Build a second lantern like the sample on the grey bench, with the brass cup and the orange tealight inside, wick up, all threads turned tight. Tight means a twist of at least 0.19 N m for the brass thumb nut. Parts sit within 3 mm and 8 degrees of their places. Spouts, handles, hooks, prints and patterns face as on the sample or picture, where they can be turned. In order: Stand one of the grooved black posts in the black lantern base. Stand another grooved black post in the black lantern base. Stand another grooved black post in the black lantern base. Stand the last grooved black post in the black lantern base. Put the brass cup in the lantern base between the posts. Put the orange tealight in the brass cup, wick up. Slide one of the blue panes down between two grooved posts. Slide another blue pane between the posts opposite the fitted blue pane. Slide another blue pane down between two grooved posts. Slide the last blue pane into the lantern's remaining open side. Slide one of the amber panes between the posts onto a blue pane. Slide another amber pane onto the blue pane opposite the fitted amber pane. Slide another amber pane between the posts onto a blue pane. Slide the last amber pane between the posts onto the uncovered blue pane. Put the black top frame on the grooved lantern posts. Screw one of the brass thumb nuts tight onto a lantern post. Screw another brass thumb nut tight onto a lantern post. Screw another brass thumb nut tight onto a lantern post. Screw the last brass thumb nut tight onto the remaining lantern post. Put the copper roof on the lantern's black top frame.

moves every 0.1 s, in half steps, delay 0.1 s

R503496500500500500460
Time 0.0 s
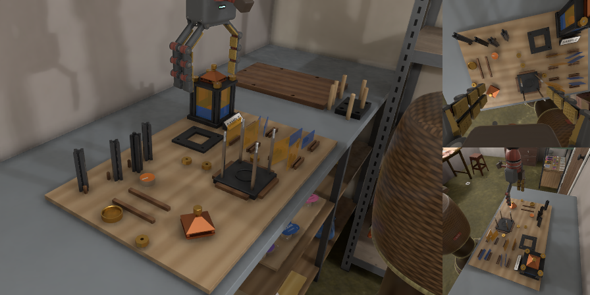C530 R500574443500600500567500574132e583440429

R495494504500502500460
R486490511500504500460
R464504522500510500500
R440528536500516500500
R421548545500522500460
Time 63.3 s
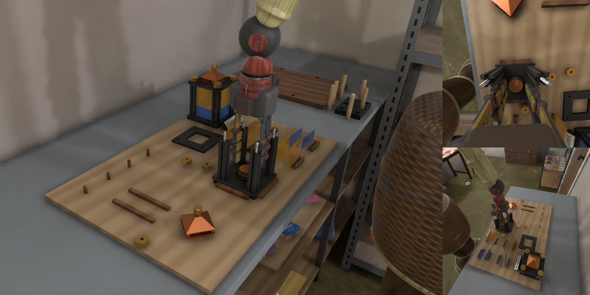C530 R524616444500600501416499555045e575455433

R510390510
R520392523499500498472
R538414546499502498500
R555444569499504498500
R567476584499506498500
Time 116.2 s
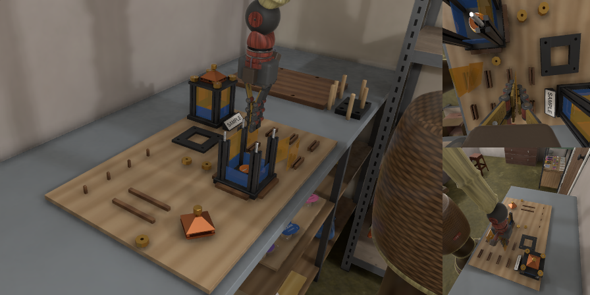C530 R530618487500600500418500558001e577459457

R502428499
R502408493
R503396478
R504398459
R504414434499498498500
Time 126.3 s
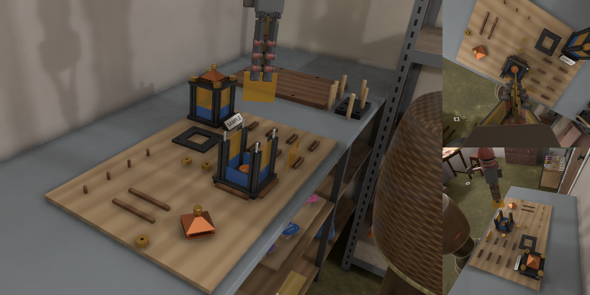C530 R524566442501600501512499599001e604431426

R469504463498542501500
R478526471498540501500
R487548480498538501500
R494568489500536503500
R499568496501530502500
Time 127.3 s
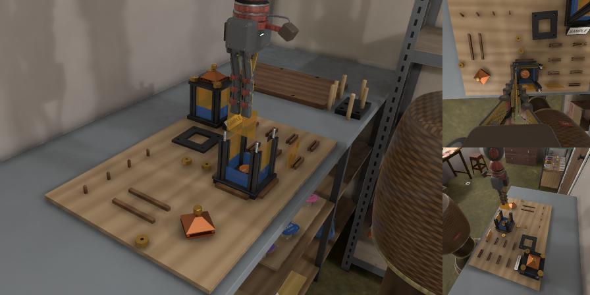C530 R518583435500600500555500584001e591439425

hold
R502510499
R503522500
R504528499
R503524500500500500500
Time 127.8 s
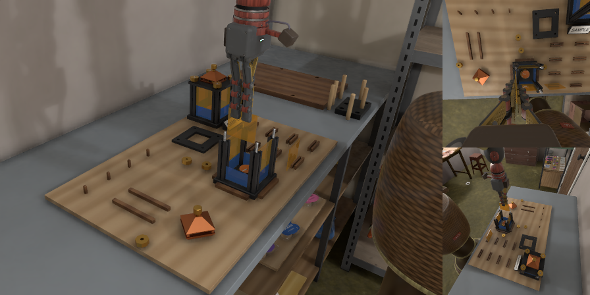C530 R518588435500600500555500584001e588441426

R504520499
R506518501
R503522500
R503530500
R504542499
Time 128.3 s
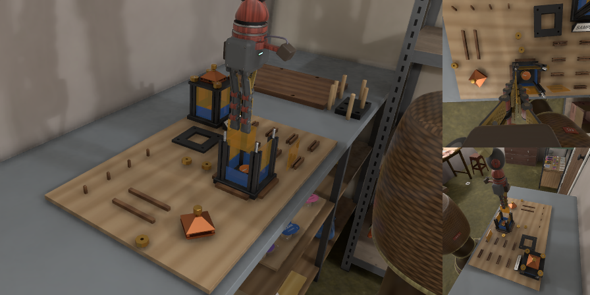C530 R518594435500600500555500584001e584444426

R504550499
R503548500
R503540500
R503526500
R506516501
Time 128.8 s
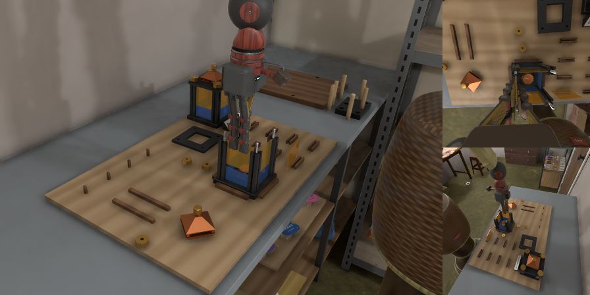C530 R518606435501600500555499584001e577450427

Re478506501
R503500500
hold
R503500500
R503500500500500500510
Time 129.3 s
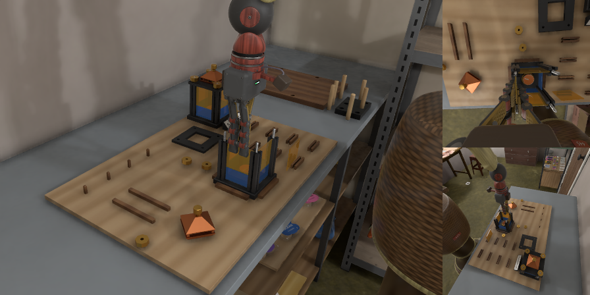C530 R518607435500600500555500584001e576450427

R503500500500500500507
hold
hold
hold
hold
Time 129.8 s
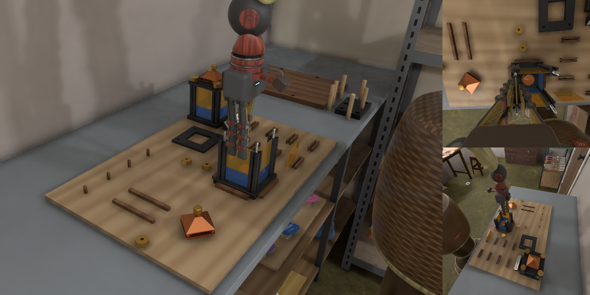C530 R518607435501600500555500584013e576451427

R504494499501502502500
R503480500500506500500
R503462500500514500500
R504442502500524500500
R510430503500532500500
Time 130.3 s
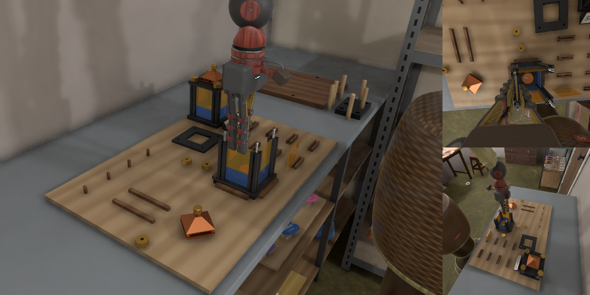C530 R518601435500600500562499578013e580447427

R513426507500538500500
R521432514500540500504
R529444521500540500500
R535454526500540500500
R544468532499540498500
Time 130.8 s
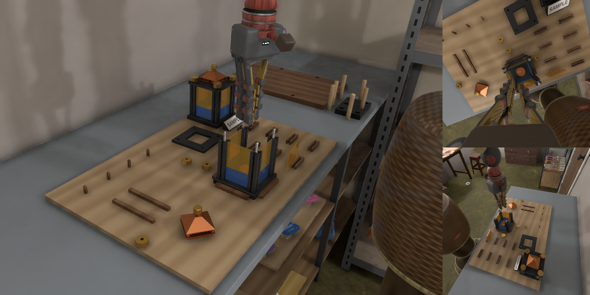C530 R524586439500600500585500552013e593438427

R551476537499540498500
R560488542502540499500
R567496547502540499500
R569504550502540499500
R568508549500538500500
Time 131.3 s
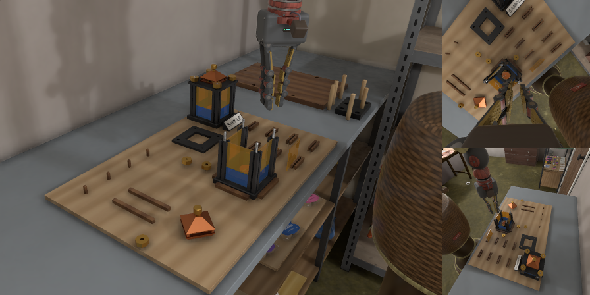C530 R538584450500600500598500519017e603434430

R563516545502538499500
R553524540502540499500
R546534533502540499500
R539544528500540500500
R531554521502540499500
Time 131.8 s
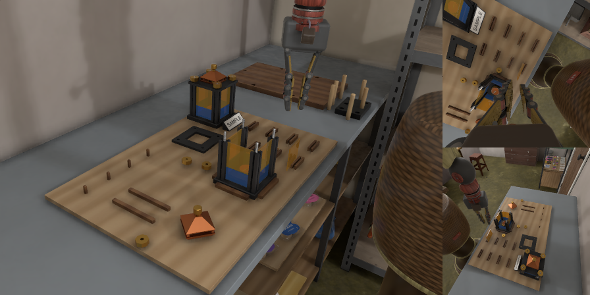C530 R551591460500600500599500484017e604436435

R525562516502540499500
R514566509503538500500
R510566503501534502500
R506554501501526502500
R504536499501516502500
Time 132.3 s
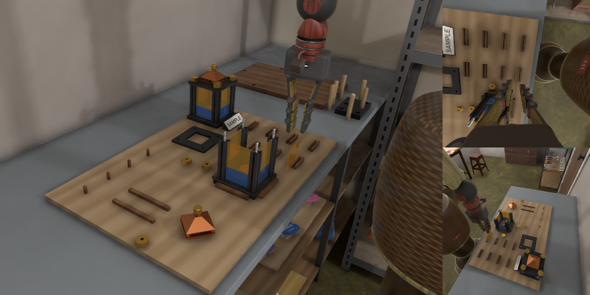C530 R554608462501600500589500454017e594444442

R504516499
R504504499500502500500
hold
hold
R501506502
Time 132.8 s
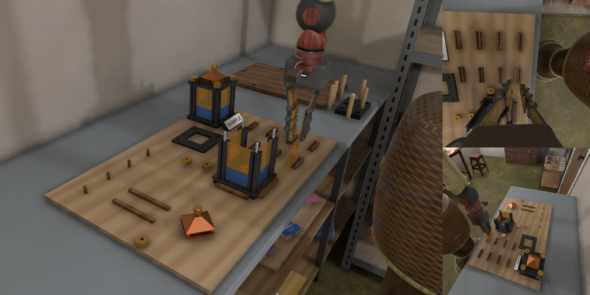C530 R554611462501600500587500451017e592446443

R501518502500502500500
R503526500
R503526500
R503522500
R504518499
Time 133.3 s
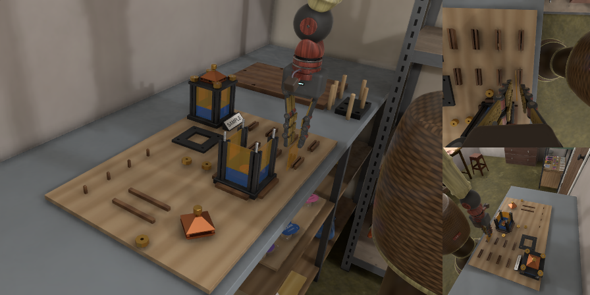C530 R554617462501600500587499450017e587450445

R503510500
hold
hold
R502496499501500502483
hold
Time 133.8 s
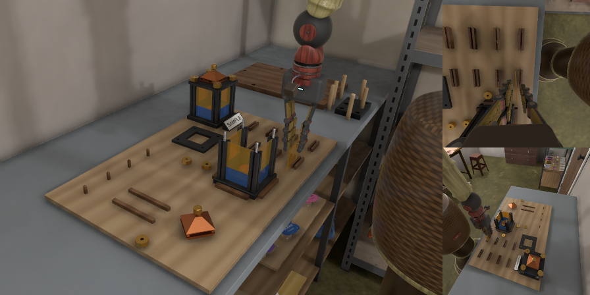C530 R554619462500600500587500450017e586451446

hold
hold
hold
hold
hold
